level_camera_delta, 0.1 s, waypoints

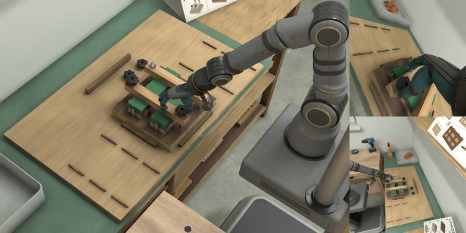R 74 1185 984, 0 100 0, -97 0 24, 58, tips 4 1 103, 18 70 105, 4 71 105. Base. Camera 1326, 5 78 63, 100 -6 0

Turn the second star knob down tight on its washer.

R481500481500496500496t513505501i500500500m500500500 B500500500
